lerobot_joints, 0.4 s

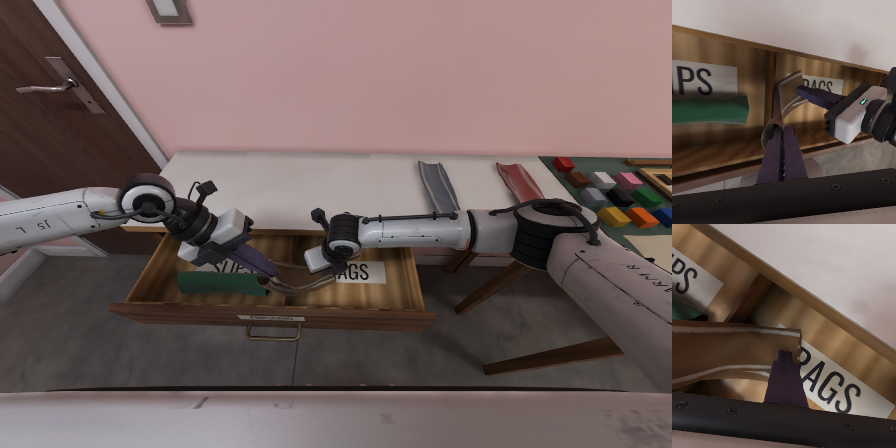R joints 67 15 -100 92 57 -64 60, 434 34 688, 18 20 -96, 44 -89 -10, 0. L joints 77 63 -95 119 -85 57 -119, 375 153 813, -1 -47 -88, 19 -87 46, 3. Torso joints 315. Base. Head 0 52. Camera 144 0 1277, 62 0 -79, 0 -100 0
{"right_j1.pos": 66.9, "right_j2.pos": 14.7, "right_j3.pos": -99.6, "right_j4.pos": 91.9, "right_j5.pos": 56.6, "right_j6.pos": -63.5, "right_j7.pos": 60.0, "right_grip.pos": 0, "left_j1.pos": 77.1, "left_j2.pos": 63.5, "left_j3.pos": -94.5, "left_j4.pos": 119.0, "left_j5.pos": -84.6, "left_j6.pos": 56.6, "left_j7.pos": -119.3, "left_grip.pos": 2, "t1.pos": 315.2, "forward.pos": 0.0, "left.pos": 0.0, "turn_left.pos": 0.0, "pan.pos": 0.0, "tilt.pos": 52.1}

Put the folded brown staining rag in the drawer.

{"right_j1.pos": 65.9, "right_j2.pos": 19.3, "right_j3.pos": -99.1, "right_j4.pos": 96.3, "right_j5.pos": 55.3, "right_j6.pos": -64.0, "right_j7.pos": 64.1, "right_grip.pos": 3, "left_j1.pos": 76.7, "left_j2.pos": 62.2, "left_j3.pos": -94.7, "left_j4.pos": 118.6, "left_j5.pos": -85.3, "left_j6.pos": 56.2, "left_j7.pos": -119.3, "left_grip.pos": 3, "t1.pos": 314.9, "forward.pos": 0.0, "left.pos": 0.1, "turn_left.pos": 0.0, "pan.pos": 0.0, "tilt.pos": 52.1}
